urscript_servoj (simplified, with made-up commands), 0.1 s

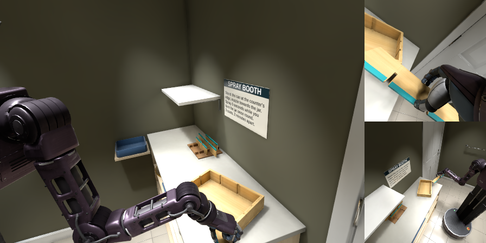R joints -3 8 66 103 5 -72 3, 222 -550 966, 0 0 -100, 40 -92 0, 40, tips 12 13 105, 20 65 105, 6 67 105, -8 35 47, -18 35 43. Torso joints 877. Base. Camera -216 -630 1510, 87 36 -34, 35 -93 -9
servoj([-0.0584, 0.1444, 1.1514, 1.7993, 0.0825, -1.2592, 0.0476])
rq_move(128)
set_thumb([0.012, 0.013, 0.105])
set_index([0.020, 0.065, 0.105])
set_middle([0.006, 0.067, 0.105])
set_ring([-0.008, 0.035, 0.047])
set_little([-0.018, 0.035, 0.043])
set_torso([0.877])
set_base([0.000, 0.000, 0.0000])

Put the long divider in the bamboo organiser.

servoj([-0.0561, 0.1402, 1.1386, 1.8069, 0.0840, -1.2632, 0.0428])
rq_move(174)
set_thumb([0.014, 0.026, 0.102])
set_index([0.019, 0.059, 0.104])
set_middle([0.005, 0.061, 0.104])
set_little([-0.018, 0.034, 0.043])
